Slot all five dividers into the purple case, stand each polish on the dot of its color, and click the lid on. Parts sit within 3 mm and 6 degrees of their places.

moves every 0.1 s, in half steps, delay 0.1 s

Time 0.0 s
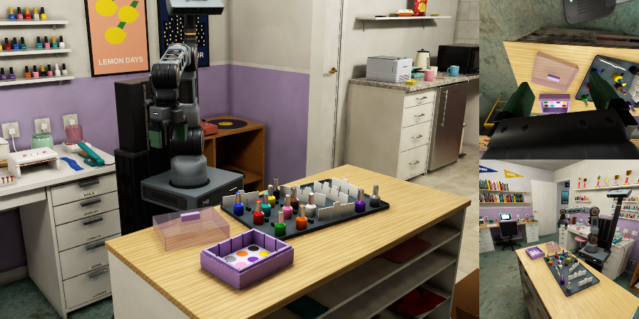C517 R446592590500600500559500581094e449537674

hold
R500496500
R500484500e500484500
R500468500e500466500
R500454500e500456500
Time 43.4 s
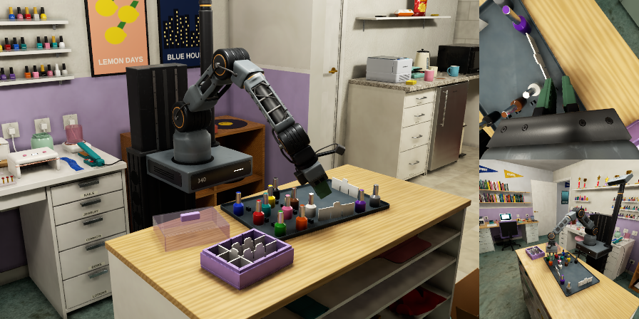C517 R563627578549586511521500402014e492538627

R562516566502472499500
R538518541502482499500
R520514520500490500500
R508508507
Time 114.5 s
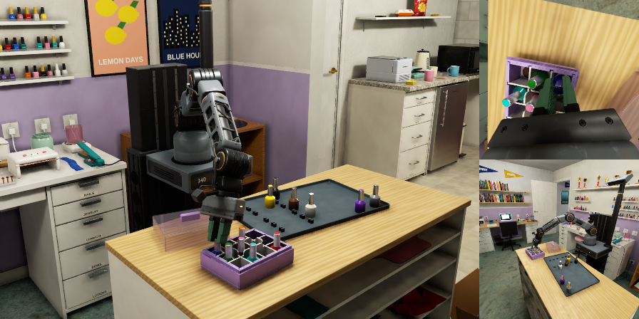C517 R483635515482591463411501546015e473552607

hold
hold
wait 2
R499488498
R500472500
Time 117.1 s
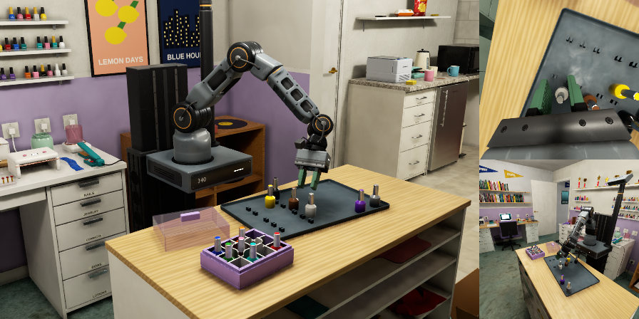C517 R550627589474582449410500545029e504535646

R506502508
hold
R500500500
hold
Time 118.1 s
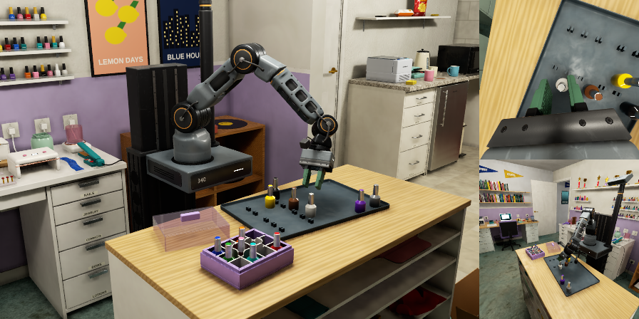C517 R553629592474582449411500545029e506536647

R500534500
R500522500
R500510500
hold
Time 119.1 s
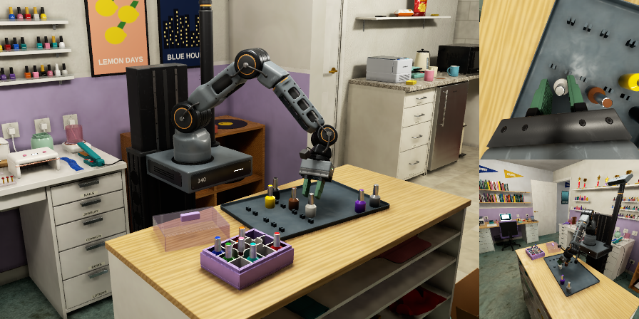C517 R553636592474582449411500545024e509540646

hold
hold
hold
R500486500
R500468500
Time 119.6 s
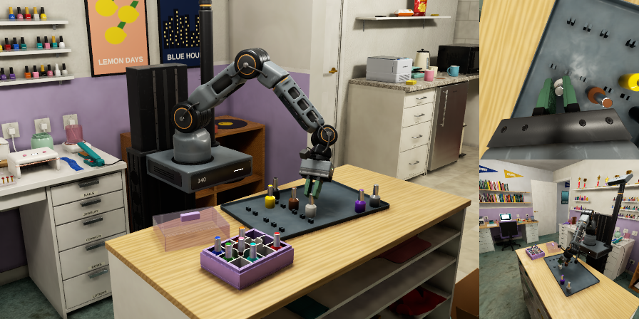C517 R553636592474582449411500545015e509540646

R498440501
R496420495
R488428477
R477452455
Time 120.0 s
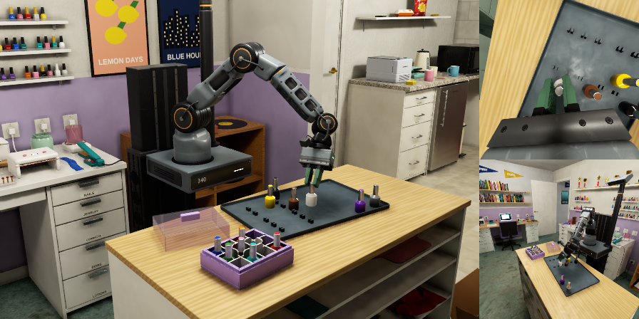C517 R553624592474582449410500544015e505534648

R463472423
R451484400
R444490387
R443490386
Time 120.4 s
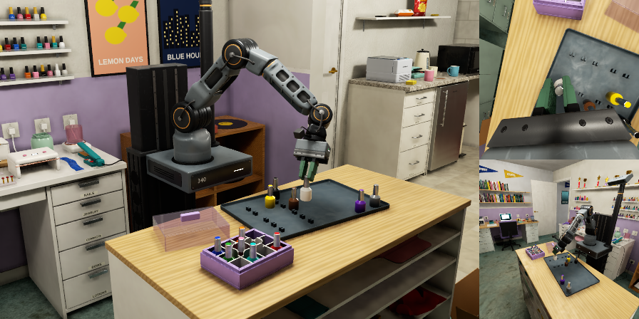C517 R545617577474582449411499545015e499532643

R443490386
R442488384497502500500
R442490381
R443490383
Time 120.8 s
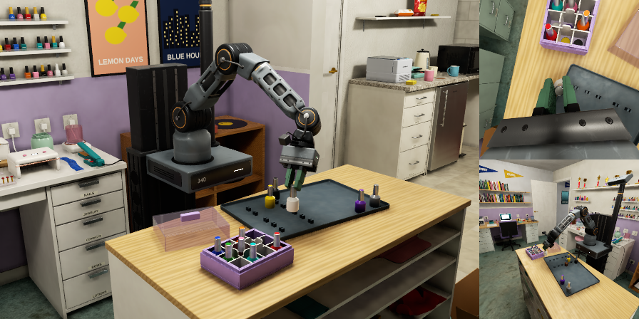C517 R532615552474582449411499545015e494536632

R442488384
R443488386
R448492396500500500500
R457498412
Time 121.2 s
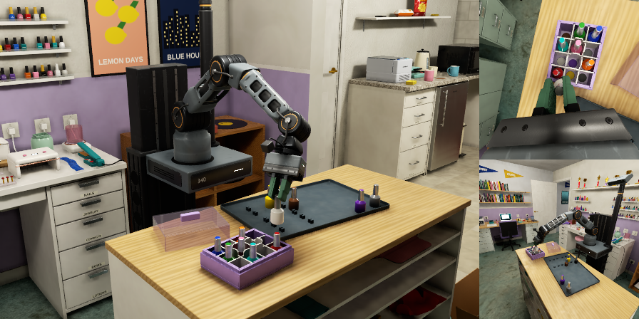C517 R520612527474582449411500546015e490544619

R472512441
R486528471
R494528489
R500520497
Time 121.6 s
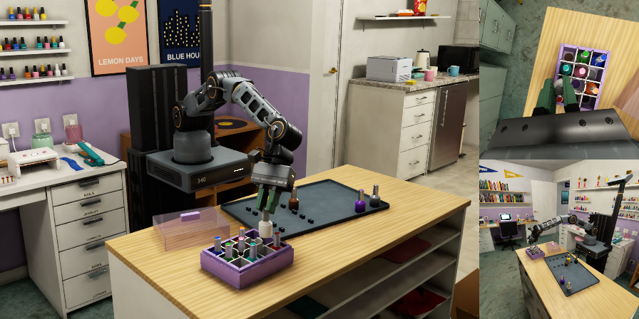C517 R513615513474582450411499546015e487554611

R501512502
R501504502
hold
hold
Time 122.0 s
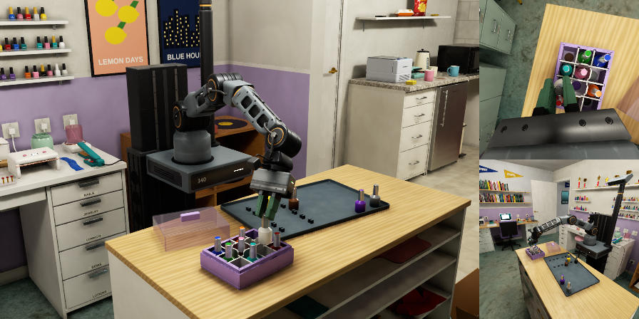C517 R512618513473582449411499546015e488555611

R501510502
R501522502
R501536502
R500548500
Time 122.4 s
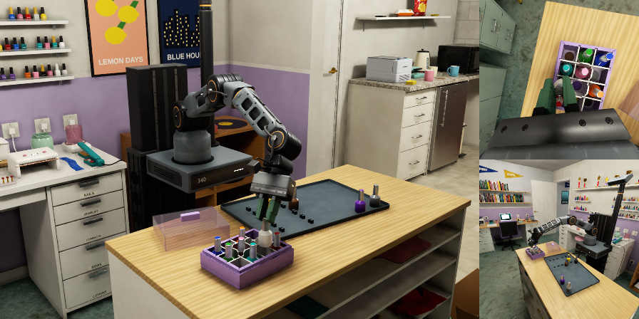C517 R513621513474582449411500546015e488556610

R500554500
R498552501
R500540503
R500526500
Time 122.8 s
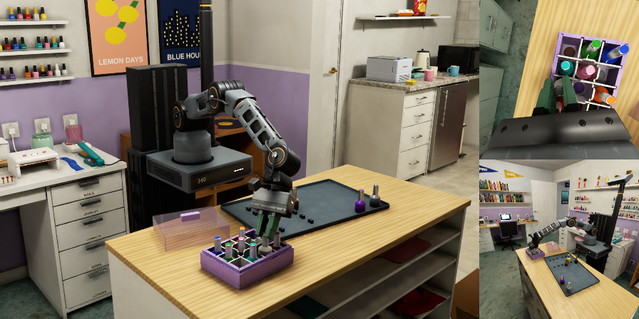C517 R512632513473582449411499546015e489561609

R500512500
R500504500
hold
hold
R500500500500500500511
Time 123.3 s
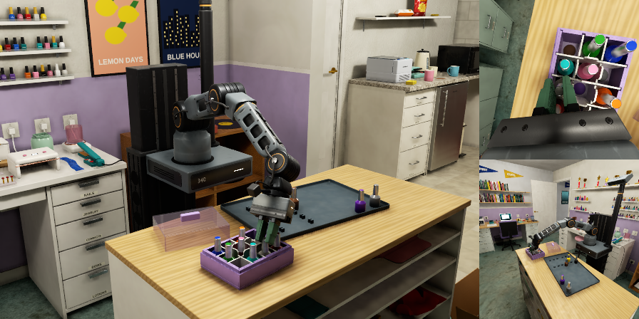C517 R513635513473582449411500546015e489563608

hold
hold
hold
hold
hold
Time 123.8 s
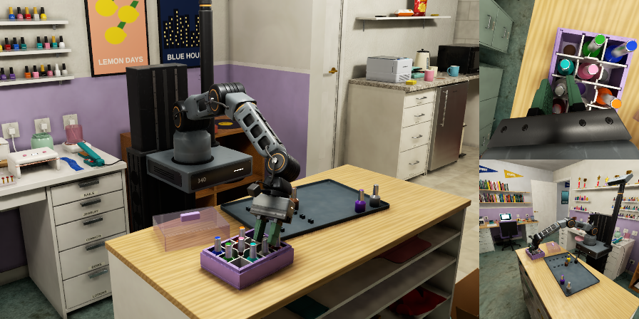C517 R513635513473582449411500546026e489563608

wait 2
R500488500
R500474500
R501460502
R501456504500500500503
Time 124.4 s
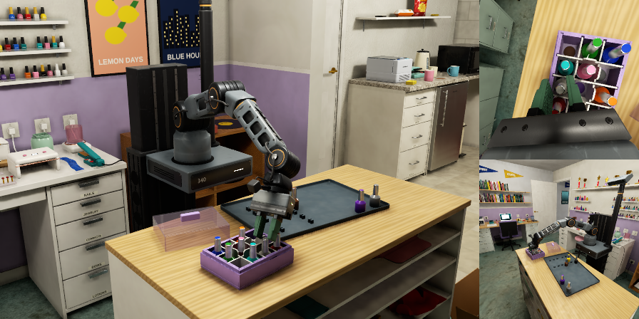C517 R513631513474582449411500546026e489561608

R503472520
R504490542502500499500
R507500574503500498500
R510500602505500496500
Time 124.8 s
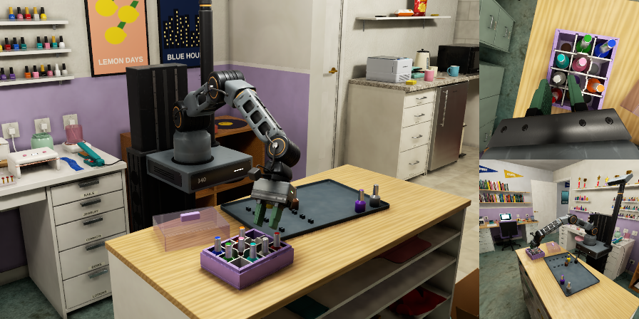C517 R513626520474582450411500546029e488554612

R511500619506500498500
R511502626506500498500
R511504626508500497500
R511504626508500497500
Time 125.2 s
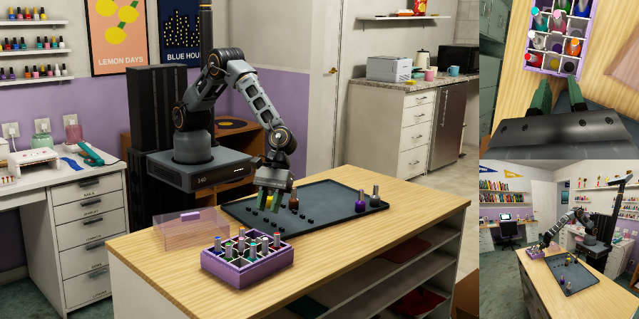C517 R516626546476585452411500545029e488538624

R511504626508500497500
R511502626508500497500
R511502626509500498500
R511504626507500500500
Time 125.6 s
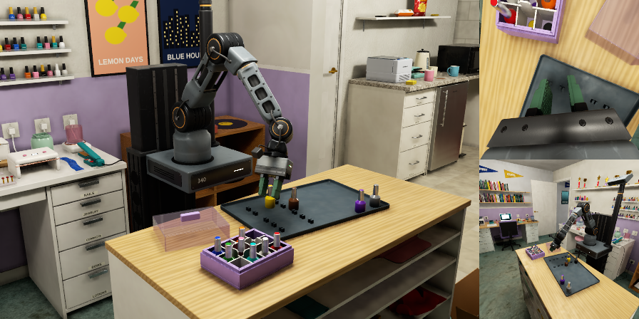C517 R518627573479587456411501545029e487527638

R511504626506500498500
R512502623508500497500
R510502612
R509502593506500498500
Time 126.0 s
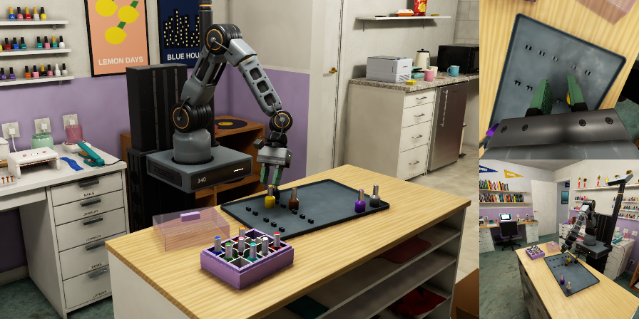C517 R521628600480589459410501544029e485521650

R507502560
R504502529
R503502510
hold
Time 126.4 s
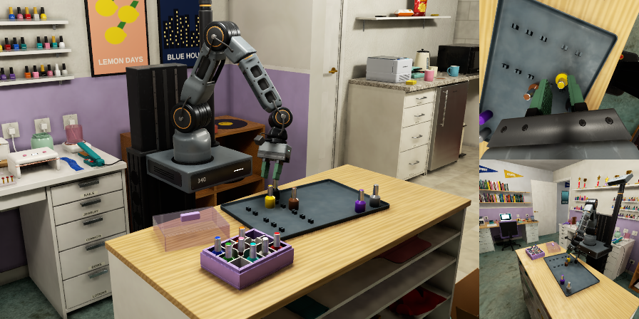C517 R522628611481590461410500544029e484519656

R500500500
hold
hold
R500508500
R500516500501500502500
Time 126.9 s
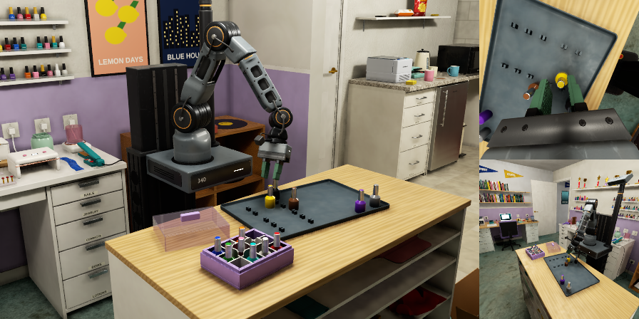C517 R522628611481590461410500544029e484519657

R500530500
R500540500
R498534501
R500522500
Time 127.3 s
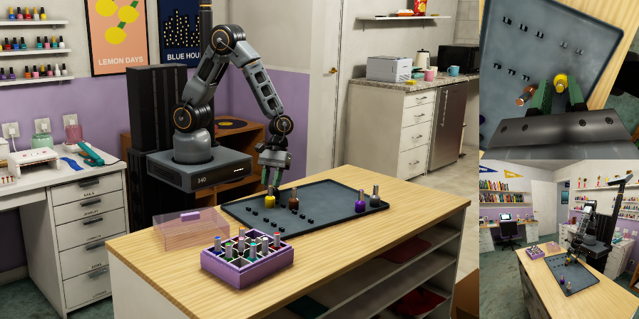C517 R522635611480590462410499544029e489521654

R500510500
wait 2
R500500500500500500471
R500500500
hold
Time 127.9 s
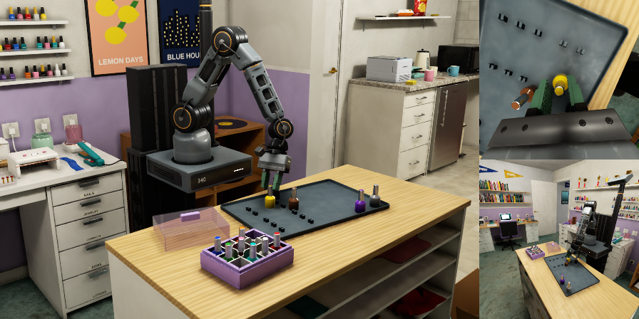C517 R522637611480590462410499544029e491522653

hold
hold
hold
hold
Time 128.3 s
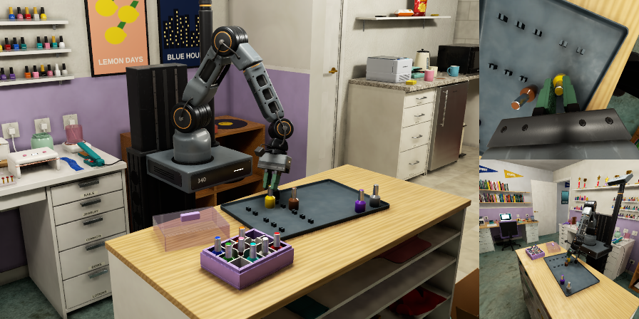C517 R522637611480590462410499544015e491522653

hold
R500488500
R500472500
R499444498
R498422494
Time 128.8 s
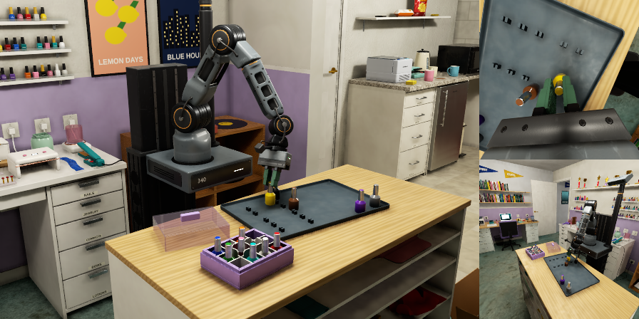C517 R522633611480590462410499544015e489521654

R497426480
R496444458
R494470425
R491490400
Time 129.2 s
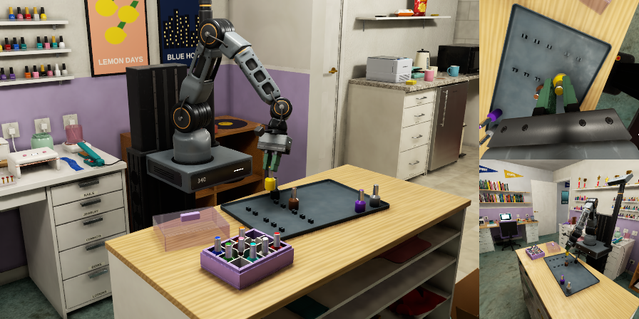C517 R521619604481591462410499544015e479517658

R489500384
R488500377
R487500375
R487502375497502500500
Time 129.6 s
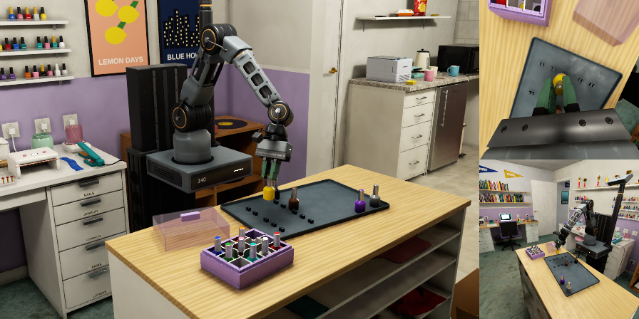C517 R519618579480591463411499545015e482520647

R489502374
R489502374
R487500375
R487502378499500498500
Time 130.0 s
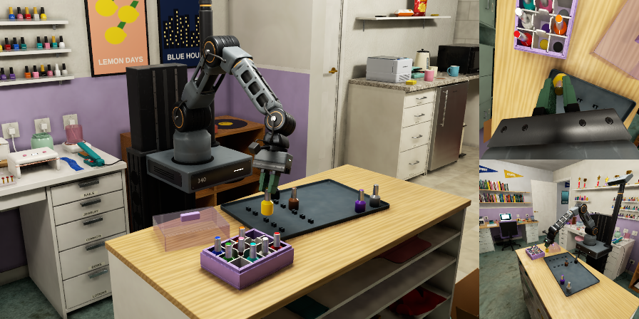C517 R516618552480591463411499546015e484529632

R489502391
R492502409
R496500441
R499500471
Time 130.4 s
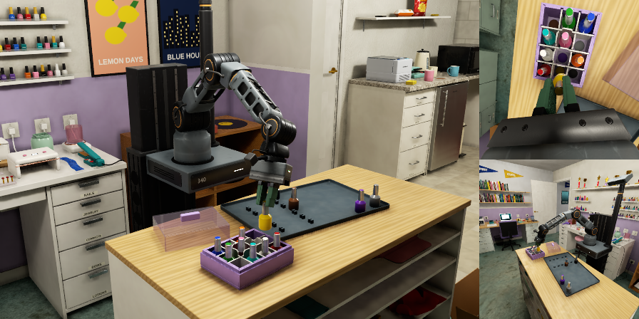C517 R513618531480591463411499546015e485541619

R500500490
hold
hold
hold
R500506500
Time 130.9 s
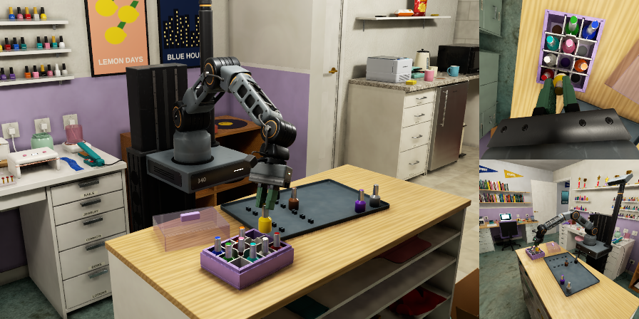C517 R513618528480591462411500546015e485544617

R500514500
R498526501
R498536501
R500542500
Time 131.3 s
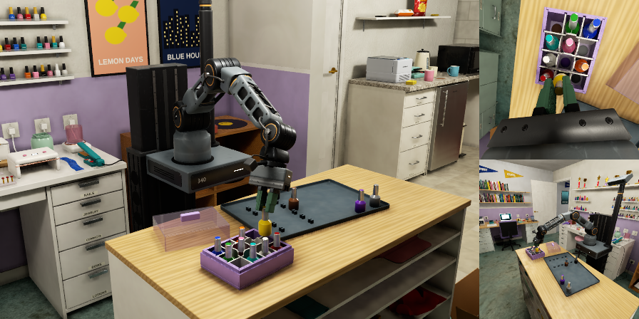C517 R513621528480591462411500545015e486545616

R500544500
R501542502
R501540502
R500528500
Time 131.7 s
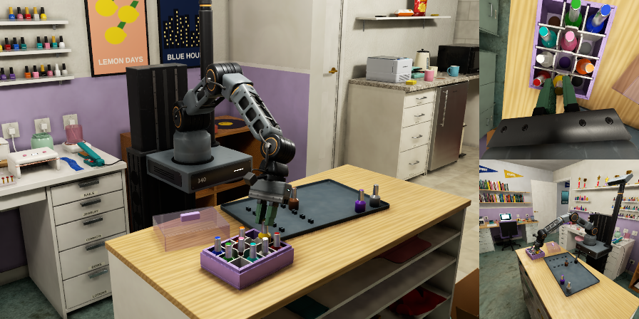C517 R513631529480591462411500546015e487549614

R500518500
hold
R500502500
hold
